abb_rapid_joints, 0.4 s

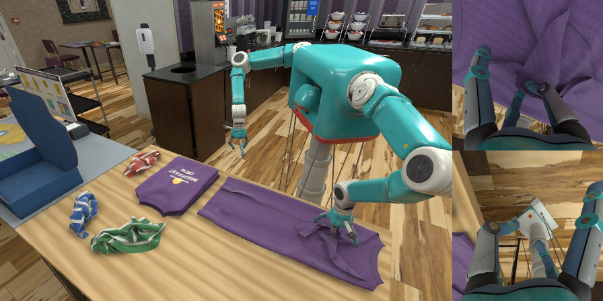R joints 74 42 -108 104 -110 53 80, 369 -180 881, 0 0 -100, -100 -9 0, 40, tips 0 -26 123, 97 0 108, 0 27 123, -95 0 110. L joints 25 87 -100 133 -157 44 121, 98 392 848, -5 -5 -100, 78 62 -7, 0, tips 0 3 124, 76 0 122, 0 -9 128, -75 0 122. Torso joints 598. Base. Camera 539 916 1590, -8 -83 -55, -99 11 -2
T_ROB_R: MoveAbsJ [73.8,41.6,-107.6,104.0,-110.0,53.5,79.5], vmax, fine, tool0;
T_ROB_R: g_MoveTo 39.6;
T_ROB_R: Set_thumb [0.0,-26.4,122.9];
T_ROB_R: Set_index [96.6,0.0,108.1];
T_ROB_R: Set_middle [0.0,26.6,122.8];
T_ROB_R: Set_ring [-94.9,0.0,109.8];
T_ROB_L: MoveAbsJ [24.8,86.7,-100.3,132.9,-157.3,43.5,120.8], vmax, fine, tool0;
T_ROB_L: g_MoveTo 0.0;
T_ROB_L: Set_thumb [0.0,2.7,124.2];
T_ROB_L: Set_index [75.6,0.0,122.1];
T_ROB_L: Set_middle [0.0,-9.2,127.8];
T_ROB_L: Set_ring [-75.1,0.0,121.9];
Set_torso [597.9];
Set_base [0.0,0.0,0.0];

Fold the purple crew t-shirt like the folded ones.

T_ROB_R: g_MoveTo 39.7;
T_ROB_R: Set_index [97.5,0.0,107.6];
T_ROB_R: Set_middle [0.0,27.3,123.1];
T_ROB_R: Set_ring [-96.9,0.0,107.8];
T_ROB_L: MoveAbsJ [25.1,86.9,-100.4,133.3,-156.6,43.9,120.5], vmax, fine, tool0;
T_ROB_L: Set_thumb [0.0,-23.7,103.2];
T_ROB_L: Set_index [75.3,0.0,122.2];
T_ROB_L: Set_middle [0.0,34.4,90.1];
T_ROB_L: Set_ring [-75.1,0.0,121.8];
Set_base [0.1,0.0,0.0];
